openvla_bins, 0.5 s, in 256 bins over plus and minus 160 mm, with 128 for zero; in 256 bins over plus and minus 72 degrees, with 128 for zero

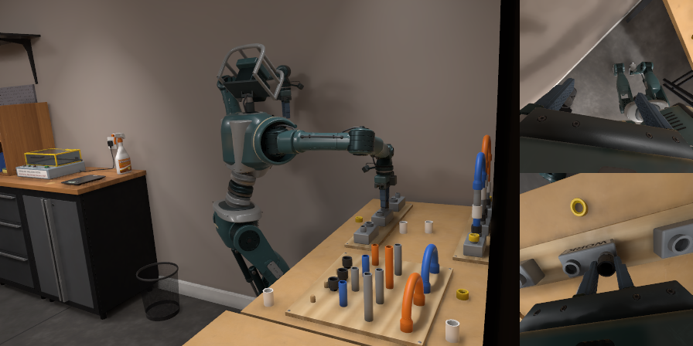R 502 120 1744, 7 98 20, 54 -21 82, 29. L 129 -284 2128, 8 98 20, 7 20 -98, 110. Base. Camera 585, -8 -98 -21

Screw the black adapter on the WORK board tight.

128 128 128 136 230 149 0 128 128 128 128 128 128 255 128 128 128
